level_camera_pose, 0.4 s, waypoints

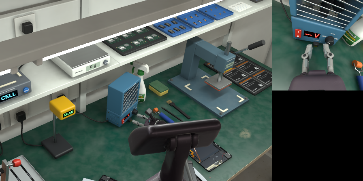R 124 1219 1409, -75 25 62, 53 -34 78, 27. Camera 1260, 6 60 80, 100 -10 0
R531805602425525562553466578027

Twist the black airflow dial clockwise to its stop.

R537806611431526567546444569035
